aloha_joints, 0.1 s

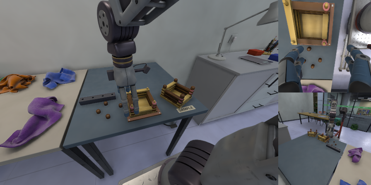R joints -21 -11 128 0 64 -158, 608 112 114, 0 0 -100, -100 2 0, 117, tips 19 -64 147, 18 68 147, -18 69 147, -18 -69 147. Torso joints 192. Base. Head -20 39. Camera 330 161 375, 73 -27 -63, -34 -94 0
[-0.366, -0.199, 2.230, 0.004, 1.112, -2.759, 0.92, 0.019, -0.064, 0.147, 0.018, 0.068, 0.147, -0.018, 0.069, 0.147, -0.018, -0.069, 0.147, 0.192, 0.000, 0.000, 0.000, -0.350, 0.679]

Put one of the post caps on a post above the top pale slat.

[-0.369, -0.179, 2.225, 0.004, 1.098, -2.747, 0.81, 0.019, -0.058, 0.146, 0.018, 0.058, 0.146, -0.018, 0.058, 0.146, -0.018, -0.059, 0.146, 0.192, 0.000, 0.000, 0.000, -0.349, 0.679]
